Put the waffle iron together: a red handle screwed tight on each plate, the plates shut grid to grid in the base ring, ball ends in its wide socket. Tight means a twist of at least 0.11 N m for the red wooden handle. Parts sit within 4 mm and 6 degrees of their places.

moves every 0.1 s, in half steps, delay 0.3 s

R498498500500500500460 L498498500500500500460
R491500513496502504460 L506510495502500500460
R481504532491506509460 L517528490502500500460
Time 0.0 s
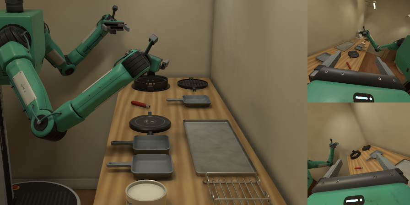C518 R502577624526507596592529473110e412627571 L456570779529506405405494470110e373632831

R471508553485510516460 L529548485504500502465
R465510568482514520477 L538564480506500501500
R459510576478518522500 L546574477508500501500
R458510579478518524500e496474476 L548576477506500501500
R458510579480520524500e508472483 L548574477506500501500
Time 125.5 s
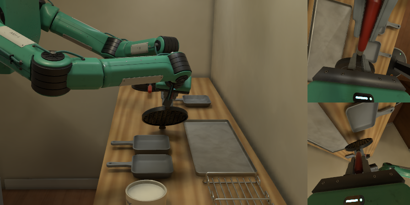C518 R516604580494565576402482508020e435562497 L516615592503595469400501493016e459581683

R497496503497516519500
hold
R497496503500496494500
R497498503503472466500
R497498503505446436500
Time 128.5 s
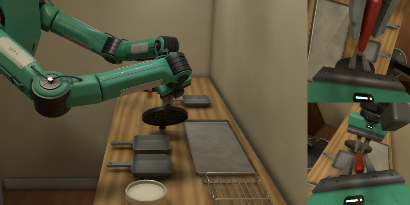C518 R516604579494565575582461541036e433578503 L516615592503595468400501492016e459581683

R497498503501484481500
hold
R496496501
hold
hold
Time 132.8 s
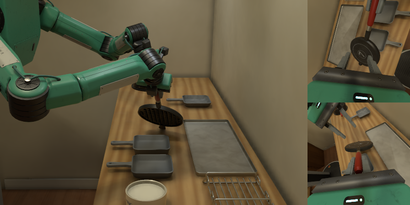C518 R504603581511567573596511475020e421576489 L506603616540585466408538487056e451585717

R459492517501534512500 L461526533479508477500
R460492519501534512500 L452532528476508480500
R460492521501534512500 L445536527474510482500
R461492523503534512500 L443536528475512484500
R463492523503534512500 L454532527478516487500
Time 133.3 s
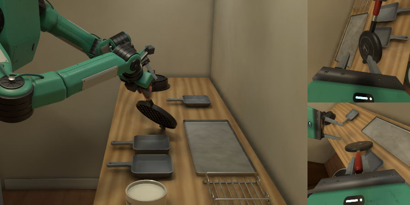C518 R494601585527569568582521447020e413574483 L499606629557566451420557483056e432592739

R465492524503534512500 L466530528481518493500
R466492526505534511500 L484526523484522496500
R468494527505534511500 L502524514488526501500
R472494526505530509500 L522524496495526504500
R479494522504524507500 L538530473499522504500
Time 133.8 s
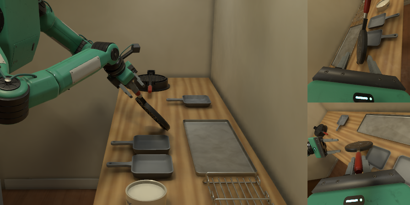C518 R484600591540571558559529425020e411575482 L486615636557546432425563480056e411593755

R485496514504516505500 L543536451501516504500
L538536440
L528530443
L518524454
L511514472
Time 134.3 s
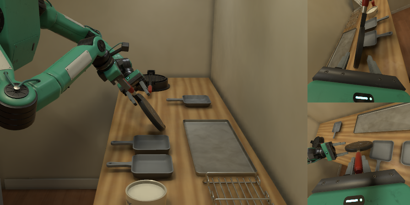C518 R478599597548572550537535414020e414581487 L493623633541544420421561492056e423581755

L503506489
hold
hold
L501498496
L502498493502500499460
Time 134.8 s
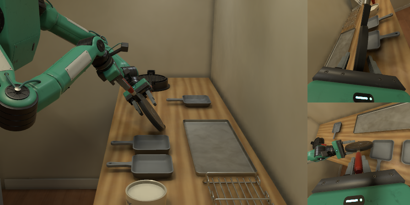C518 R478599597549572550536536414020e414581487 L498629623541544420421560493056e429587746

L500498494502500499460
L499498498500500500460
L498498501500500500480
R498496501
hold
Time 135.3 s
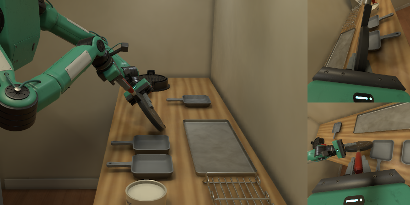C518 R478599597549572550536536414020e414581487 L499629622541545420421560493018e430588745

R498494501 L498496501
R498482501500498500500 L498484501e504492501
R499466502499498498500 L499466504499498498500e502492506
R504446507499494496500 L507442511500494492500e496492509
R510440514497488497500 L516430521501492487500
R526454528490480503500 L535440536500488484500
R543480542484474511500 L554462554499486480500
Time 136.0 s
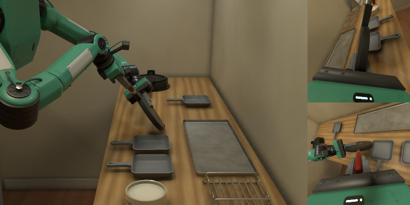C518 R478597597548572550536535414020e415580487 L499627622540545420420559492018e430587746

R556500553479472516500 L567480565498484478500
R558510555478472516500 L570490568500482477500
R556510553477474515500 L566490567500482477500
R556504553475474513500 L566482567499482475500
R558498553475474513500 L566476567499482475500
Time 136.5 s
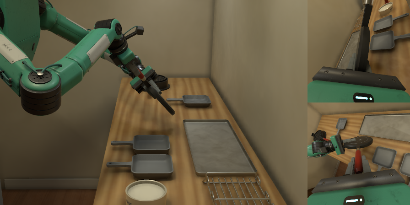C518 R488589606537578551550529419021e430573497 L509616633553539425427566483018e426586750

R557494551475476513500 L563474564500482477500
R548494541476480511500 L552474552501486479500
R535494528477484508500 L537478538502488483500
R520496513483488507500 L522480521502490485500
R510496506487492506500 L510484508503492487500
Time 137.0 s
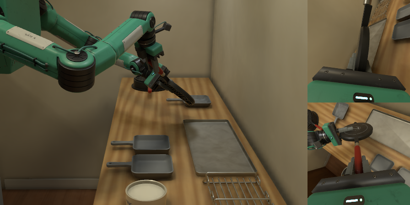C518 R505590620518590539566519427021e448564520 L527614650570528434442576470018e422589751

L502488499
hold
hold
hold
B501502503
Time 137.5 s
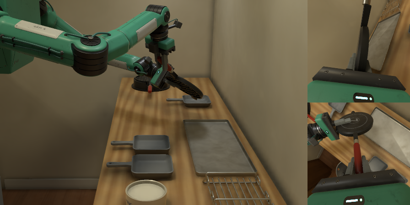C518 R511589624510595529572513432020e454557532 L534612657576521439450579465018e419594750

B504506512
B509513525
B514520539
B518527551
B520532560
L496490501 B523537568
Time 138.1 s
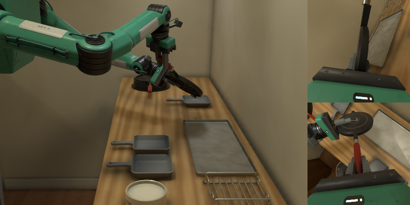C518 R512589631509595530574513434020e459557538 L534612665578521441451580464018e416594754

B524539574
B525540577
B525542579
B525541576
B523538571
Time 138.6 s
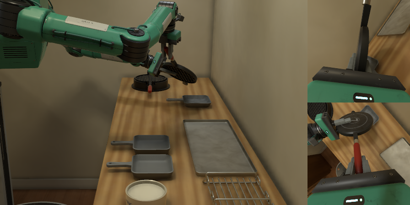C518 R518589685502595531587513452020e486557582 L532612723589521460460579454018e397593783

L497488491 B522534566
B519529557
B515523545
B511517532
B507510519
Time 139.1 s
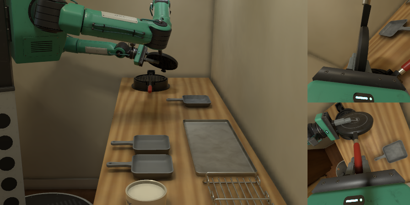C518 R507589749494595530596513477020e505557641 L511612789597521485474579445018e365594811

hold
hold
hold
hold
hold
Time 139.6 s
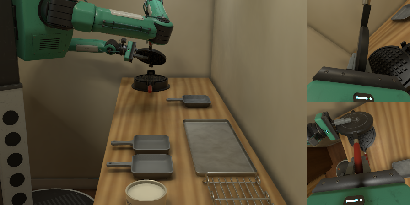C518 R499589773491595529598513487020e508557664 L498612813598521496480580443018e351594819

hold
hold
hold
R500506489500500500500 L499506491500500500500
R501518487 L500518489
